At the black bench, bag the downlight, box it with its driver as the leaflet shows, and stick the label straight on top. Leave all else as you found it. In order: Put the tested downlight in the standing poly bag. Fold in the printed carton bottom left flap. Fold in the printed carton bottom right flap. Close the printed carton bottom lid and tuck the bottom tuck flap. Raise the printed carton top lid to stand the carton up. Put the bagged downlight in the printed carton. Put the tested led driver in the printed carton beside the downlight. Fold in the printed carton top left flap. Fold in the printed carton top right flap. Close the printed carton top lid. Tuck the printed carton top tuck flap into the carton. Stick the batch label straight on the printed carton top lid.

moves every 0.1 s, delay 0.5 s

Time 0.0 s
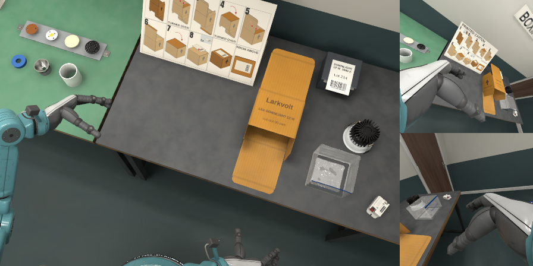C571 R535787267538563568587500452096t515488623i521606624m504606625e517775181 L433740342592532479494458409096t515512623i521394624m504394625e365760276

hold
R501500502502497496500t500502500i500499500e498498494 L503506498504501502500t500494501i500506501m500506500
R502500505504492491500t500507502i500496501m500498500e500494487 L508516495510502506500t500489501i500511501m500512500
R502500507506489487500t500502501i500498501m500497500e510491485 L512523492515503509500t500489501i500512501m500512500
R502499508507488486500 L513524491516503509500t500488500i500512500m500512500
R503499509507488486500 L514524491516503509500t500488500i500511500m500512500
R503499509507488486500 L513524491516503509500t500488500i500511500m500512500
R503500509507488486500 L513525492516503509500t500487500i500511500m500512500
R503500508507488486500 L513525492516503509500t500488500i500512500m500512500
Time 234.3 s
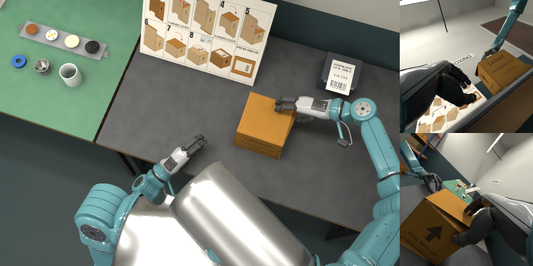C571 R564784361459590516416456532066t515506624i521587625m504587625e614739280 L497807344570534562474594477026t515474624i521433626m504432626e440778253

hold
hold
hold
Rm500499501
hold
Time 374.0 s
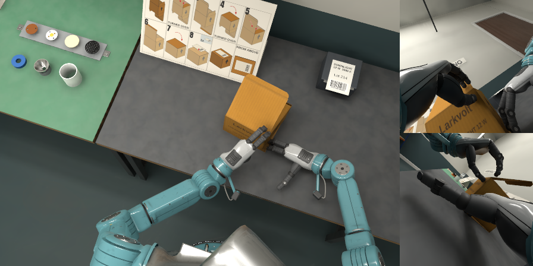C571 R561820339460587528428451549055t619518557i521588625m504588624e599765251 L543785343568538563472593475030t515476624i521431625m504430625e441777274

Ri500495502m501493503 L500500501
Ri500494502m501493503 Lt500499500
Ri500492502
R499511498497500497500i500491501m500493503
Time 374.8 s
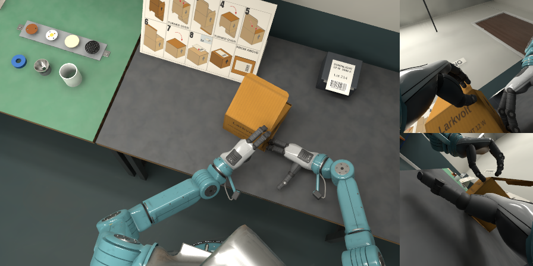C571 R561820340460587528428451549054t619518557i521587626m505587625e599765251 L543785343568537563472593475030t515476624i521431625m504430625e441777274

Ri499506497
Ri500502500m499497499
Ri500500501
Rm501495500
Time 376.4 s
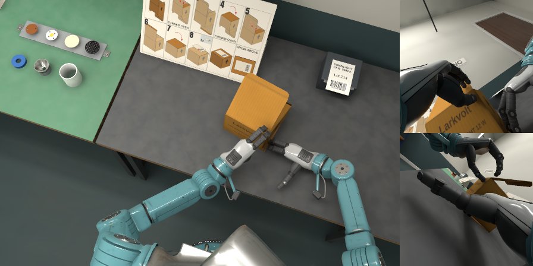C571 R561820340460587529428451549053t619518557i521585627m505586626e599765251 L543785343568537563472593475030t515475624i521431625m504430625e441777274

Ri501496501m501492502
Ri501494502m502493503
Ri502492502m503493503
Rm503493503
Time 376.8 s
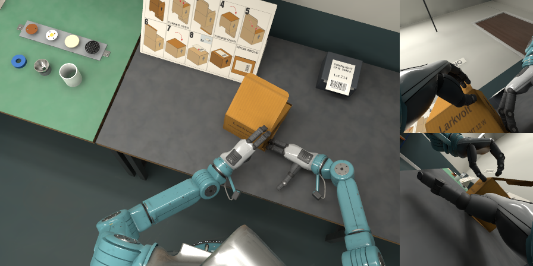C571 R561821339461588528428452549057t619518557i520591624m503589623e599766251 L543785343568537563472593475030t515475624i521431625m504430625e441777274

Ri501491501m502493503
Ri500491500
Ri499493499m499494502
Ri497497499m498495500
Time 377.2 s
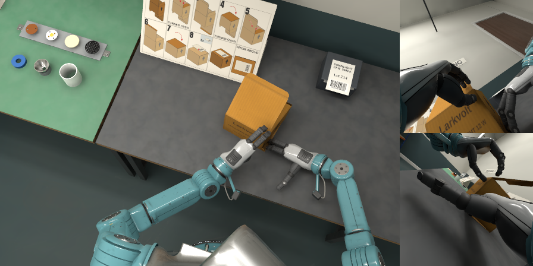C571 R561820339461587528428452549055t619518557i521588626m504588625e599765251 L543785343568537563472593475030t515475624i521431625m504430625e441777274

Ri496501498m497496499
Ri496502498m497497498
Ri498503498m498497497
Ri500502499
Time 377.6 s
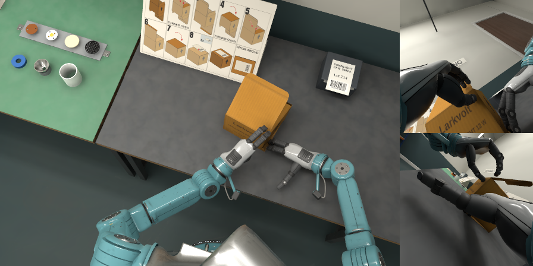C571 R561820340460587529428451549052t619518557i522585626m506586627e599765251 L543785343568537563472593475030t515475624i521431625m504430625e441777274

Ri504501501m501494500
Ri506494503m502492503
Rm504493503
Ri505493502m504493503
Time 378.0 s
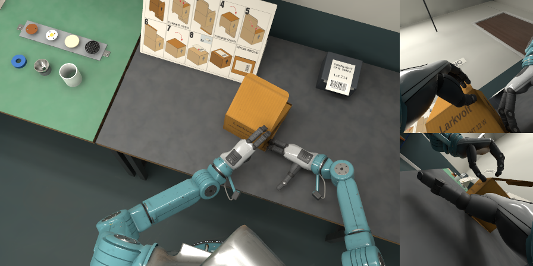C571 R561821339460587528428451549055t619518557i518588624m502588624e599765251 L543785343568537563472593475030t515475624i521431625m504430625e441777274

Ri502491501m503493503
Ri499490501m501493503 L501500502t500501500
Ri496490499m499493502 L501499503
Ri494493499m497493501 L502498505
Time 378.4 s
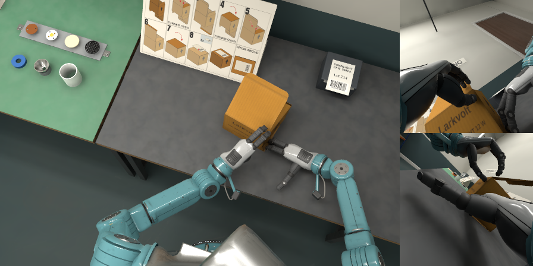C571 R561820340461588528428452549055t619518557i523589626m504588624e599765251 L543785343568537563472593475030t515475624i521431625m504430625e441777274

Ri494498498m496494499 L502498505
Ri494499498m496495498 L502497505
Ri496501498m496496497 L502497505t499498499
Ri500502499m498495498 L503497505
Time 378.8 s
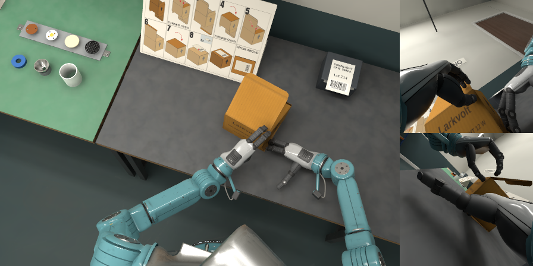C571 R561820340460587529428451550053t619518557i524585627m506586627e599765251 L543785343568538563472593475031t515476624i521431625m504430625e441777274

Ri506502501m501495499 L502497504
Ri506498502m504493501 Lt500497500
Ri506493502m506493503 L501500502t500497500
Ri506493502m506493503
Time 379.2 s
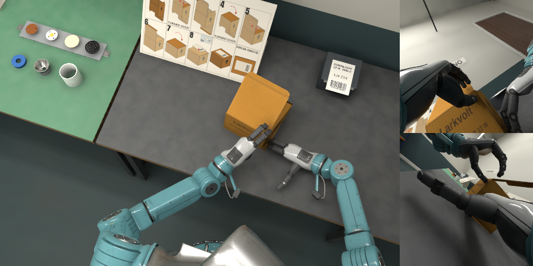C571 R560820339460587528428451549054t619518557i516587624m502588624e599765251 L544784345568538562472593475032t515478625i521431625m504430625e442777275

Ri505492502m505493503 Lt500497500
Ri502491501m502493503
Ri498490500m499492502
Ri494491499m496491501
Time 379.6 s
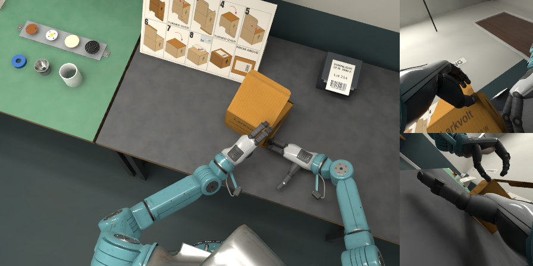C571 R561821340461588528428452549056t619518557i521590625m504589624e599765251 L544783345568538563472593475031t515477624i521431625m504430625e443777275

Ri494496498m494491499
Ri494500498m495490498 Lt500501500
Ri495502498m495491498
Ri497505499m498491498
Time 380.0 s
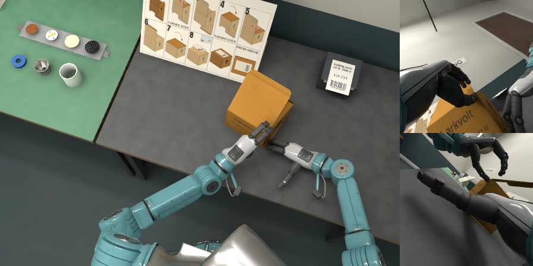C571 R561820340461587529428451550054t619518557i525585627m507588627e599765251 L545783346568538563472593475030t515475624i521431625m504430625e443777275

Ri501507500m500491498
Ri506505501m504490499
Ri506501502m506489501
Ri506498502m506492502
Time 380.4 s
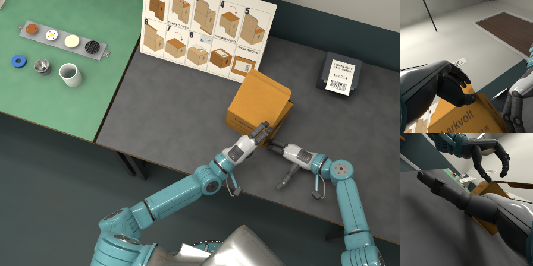C571 R560820339460587528428451549053t619518557i518584624m501587625e599765251 L544783345568537563472593475029t515475624i521431625m504430625e443777276

Ri503496501m506493503
Ri500493500m503493503
Ri497492499m501493503
Ri495492499m497491502
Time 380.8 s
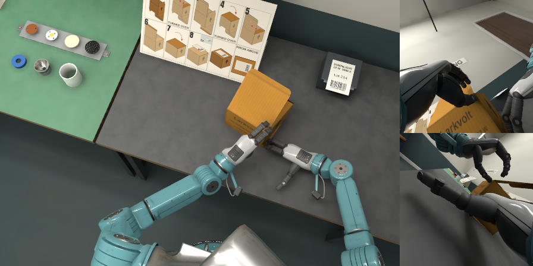C571 R560821339461588528427452549057t619518557i520590625m503589623e599765251 L545783346568537563472593475030t515475624i521431625m504430625e443777276

Ri494493498m494489500
Ri495496499m495487498
Ri497499500m495487498
Ri501502501m497487497
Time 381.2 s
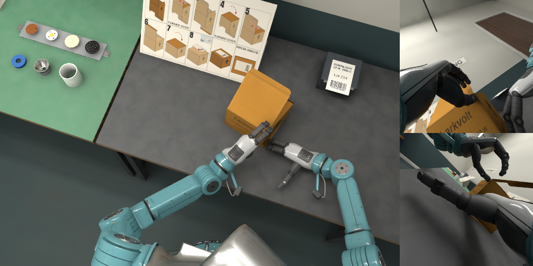C571 R561820340461588528428452550055t619518557i523586626m508590626e599765251 L545783346568538563472593475030t515475624i521431625m504430625e443777276

Ri506502502m499487498
Ri506503502m502487498
Ri507503501m505487499
Ri506503500m505488499
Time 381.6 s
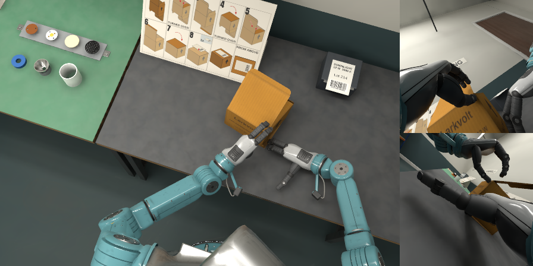C571 R560820339460587528428451549052t619518557i517583624m502588626e599765251 L544783345568537563472593475030t515475624i521431625m504430625e443777276

Rm505489500
Ri500501499m505489501
Ri494500498m503490501
Ri493498498m501491501
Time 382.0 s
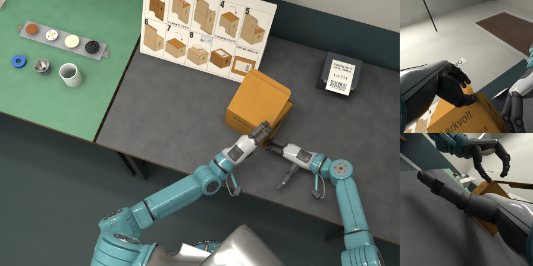C571 R560820340461587528427452549054t619518557i523587626m502587624e599765251 L544783346568537563472593475030t515475624i521431625m504430625e443777276

Ri495498500m498490501
Ri499498501m496489501
Ri501499501m495489500
Rm495488500
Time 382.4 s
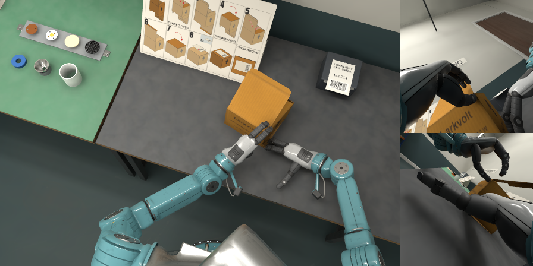C571 R561820340461588529428452550056t619518557i524589625m507589625e599765251 L545783346568538563472593475030t515475624i521431625m504430625e443777276

Ri501500500m496487499
Ri502500500m499487499
Ri502500501m501487499
Rm504488500
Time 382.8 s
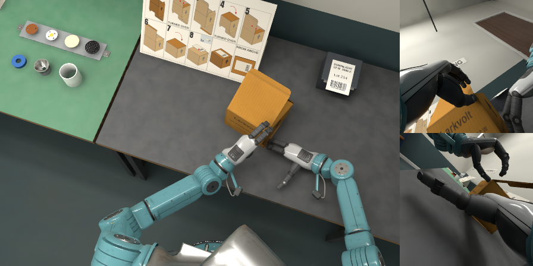C571 R561820339461587528428451549055t619518557i520587625m504589626e599765251 L545783345568537563472593475030t515475624i521431625m504430625e443777276

R503511499i500499501m506488500
Ri498499500
Ri496498499m505488500
Ri496497499
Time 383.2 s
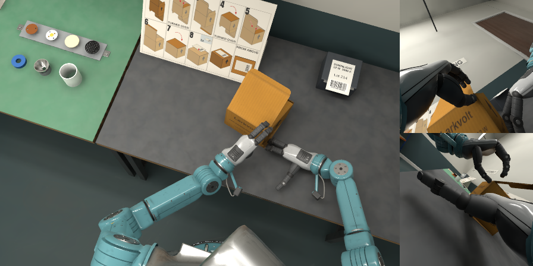C571 R560820339460587528427451549054t619518557i522587625m501587625e599765251 L544783346568537563472593475030t515475624i521431625m504430625e443777276

Ri496498498m501487499
Ri499498499m499487499
Ri501500500m496487499
Ri502501501m495486499
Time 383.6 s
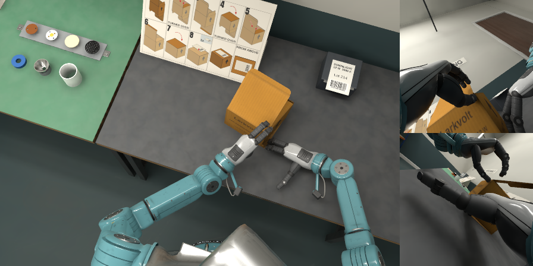C571 R561820340461587529428452549055t619518557i521587626m506588625e599765251 L545783346568538563472593475030t515475624i521431625m504430625e443777276

Ri503502501m495487499
Ri505502501m497487499
Ri505502501m499487499
Ri504501501m502488500
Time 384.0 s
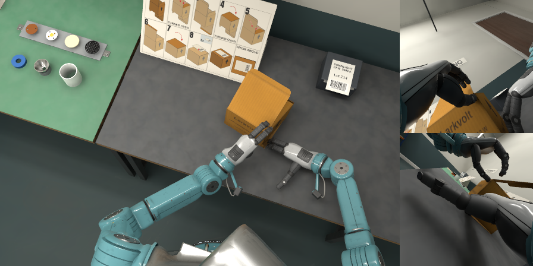C571 R561820340461587528428452550054t619518557i519585624m505588625e599765251 L544783346568537563472593475030t515475624i521431625m504430625e443777276

Ri500499500m504489500
Ri496497500m506489501 L501501503
Ri493496499m505489501 L502501504
Rm505489500 L502500504
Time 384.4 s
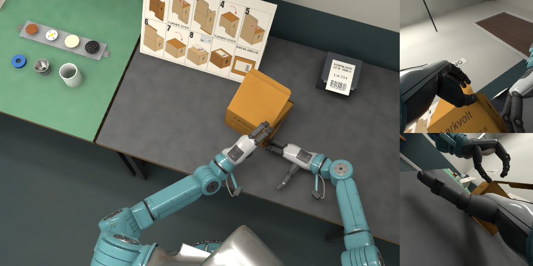C571 R560820339460587528427451549055t619518557i524588626m501587625e599765251 L544783345568537563472593475030t515475624i521431625m504430625e443777276

Ri494497498m502488500 L502500504
Ri497498498m500487499 L502499504
Ri500500499m498486498 L502499504
Ri503502501m497485498 L502499504
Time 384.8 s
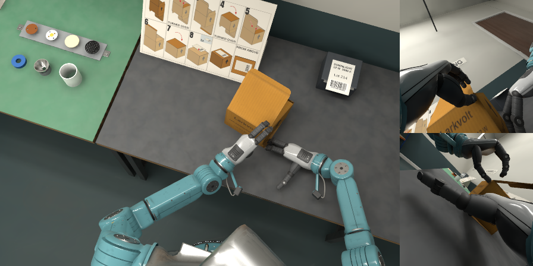C571 R561820340461587528428452549055t619518557i521587626m506588626e599765251 L545783346568537563472593475030t515475624i521431625m504430625e443777276

Rm496485497 L502499504
Ri504501501m496486498
Ri505501501
Ri505500501m499489500
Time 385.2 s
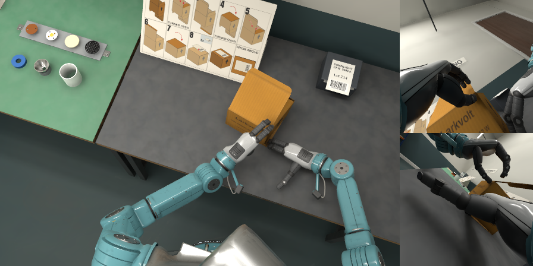C571 R561820340461587528428452550053t619518557i517584624m506588625e599765251 L546782347568538563472593475030t515476624i521431625m504430625e444777277

Rm502491501
Ri500498501m504492502
Ri496497500m506493503
Ri493495500m506493503
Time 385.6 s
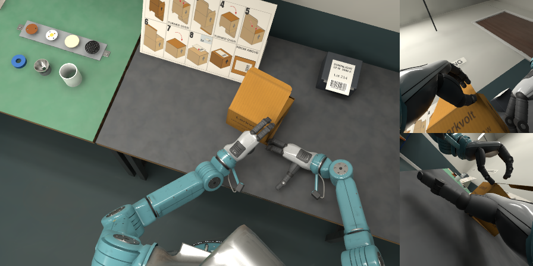C571 R560820339460587528427452549054t619518557i522587625m501587624e599765251 L546782348568537563472593475030t515476624i521431625m504430625e444777278

Ri494495499m505492502 L501502502
Ri494496498m502489500
Ri497499498m499487498 L500501501
Ri500501499m497487498
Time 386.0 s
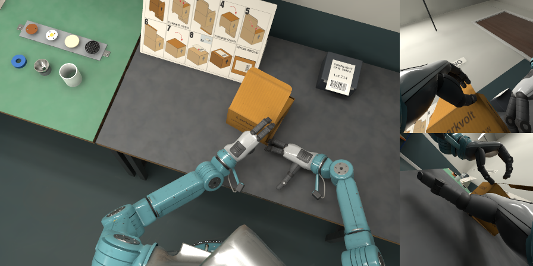C571 R561820340461588528428452549055t619518557i524588626m504589625e599765251 L546782348568537563472593475030t515476624i521431625m504430625e444777278

Ri503502500m495487498
Ri503503501m495486497
Ri505502501m496485497
Ri505499502m498486498
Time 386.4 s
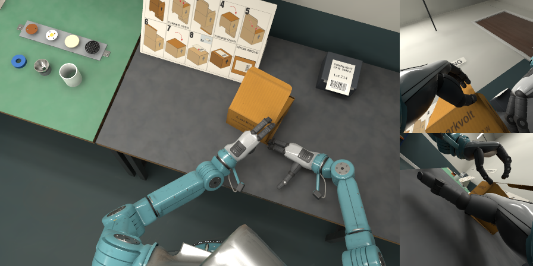C571 R561820340461587529428451550054t619518557i517584624m507589626e599765251 L546782348568537563472593475030t515476624i521431625m504430625e445777278

Ri505498502m501488500
Rm504491501
Ri500497501m506493503
Ri496496499m506493503
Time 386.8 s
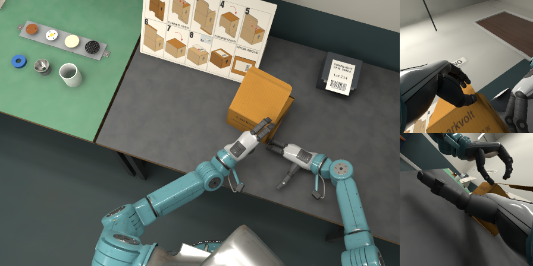C571 R560820339460587528427452549054t619518557i520587625m502588624e599765251 L546782348568537563472593475030t515476624i521431625m504430625e445777278

Ri493499499m506493503
Ri494502498m504491502
Ri494503497m501489500
Ri497501498m497487498
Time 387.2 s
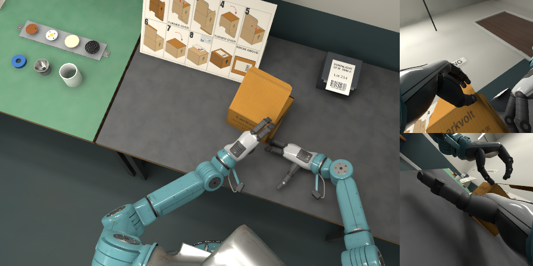C571 R561820340461588528427452549055t619518557i525588627m504588625e599765251 L546782348568537563472593475030t515476624i521431625m504430625e445777278

Ri501500500m495487498
Ri503500501m495487498
Rm496485497
Ri502499501
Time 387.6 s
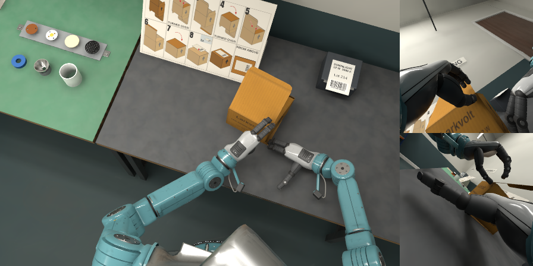C571 R562820340461587529428451550056t619518557i519587625m507590627e600765251 L546782348568538563472593475030t515476624i521431625m504430625e445777278

Rm500486498
Rm502488500
Ri501499500m505490501
Rm506492502
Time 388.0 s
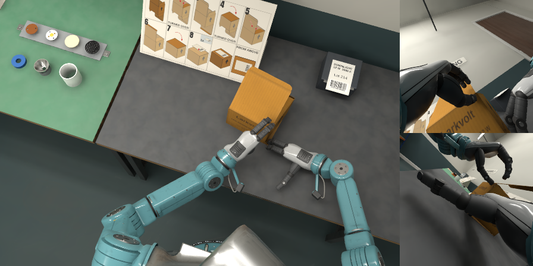C571 R560820339460587528428451549055t619518557i520587625m502588625e599765251 L546782348568537563472593475030t515476624i521431625m504430625e445777278

Ri500498501m506493503
Ri499497501m505492503
Ri498496501m502491502
Ri498496500m499489500
